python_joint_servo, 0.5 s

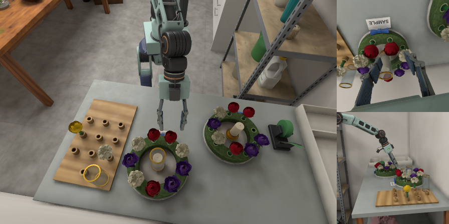R joints 27 30 31 93 -27 39 22, 657 -56 175, 41 -5 -91, 12 99 0, 63. Torso joints 341. Base. Camera 930 -136 716, -52 12 -85, 16 99 4
arm.servo_j([0.476, 0.516, 0.538, 1.623, -0.469, 0.674, 0.380])
arm.gripper.move(0.063)
torso.move(0.341)
base.move(0.000, 0.000, 0.000)

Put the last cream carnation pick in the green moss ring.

arm.servo_j([0.703, 0.624, 0.593, 1.460, -0.405, 0.739, 0.093])
